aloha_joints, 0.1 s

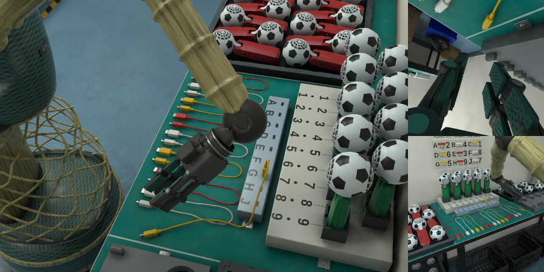R joints 128 -9 -35 91 -10 -81 -46, 626 -516 121, -73 -36 -58, 41 -91 6, 32. Torso joints 518. Camera 798 -1071 889, -9 68 -73, 100 8 -5
[2.239, -0.151, -0.609, 1.587, -0.180, -1.422, -0.803, 0.29, 0.518]

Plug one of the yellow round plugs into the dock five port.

[2.160, -0.160, -0.616, 1.588, -0.250, -1.434, -0.829, 0.29, 0.518]
